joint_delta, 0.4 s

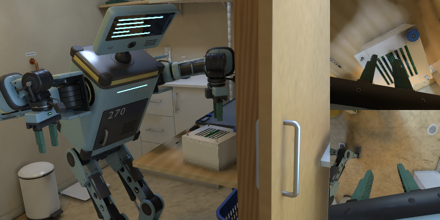R joints 127 103 -72 129 105 -110 5, 290 -473 172, 0 0 -100, 39 -92 0, 50. L joints 131 24 -87 88 -81 97 -65, 542 99 157, 0 1 -100, 77 -64 0, 32. Torso joints 355. Base. Camera 1301 -970 542, -67 69 -26, 73 68 -7

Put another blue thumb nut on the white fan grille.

R498500498502498502501500 L499631506758528483591500 T502 B500500500
